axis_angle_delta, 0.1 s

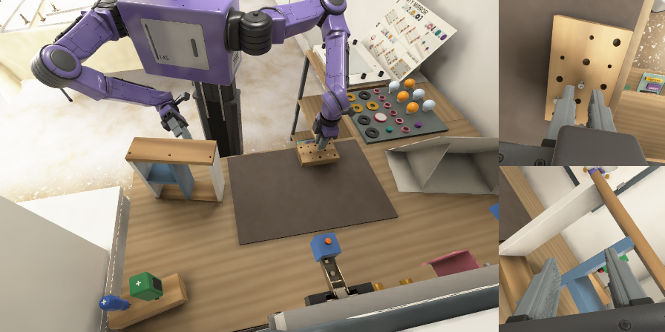R 326 53 184, 72 70 -1, 29 -29 91, 50. L 166 525 88, 0 0 -100, -92 -40 0, 18. Base. Camera 794 414 799, -54 -15 -83, -24 97 -2

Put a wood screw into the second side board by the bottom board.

right position: 0.0 0.0 0.0; rotation: 0.62 -0.78 -0.09 0.1
left position: 0.1 0.0 -2.3
base: 0.0 0.0 0.0
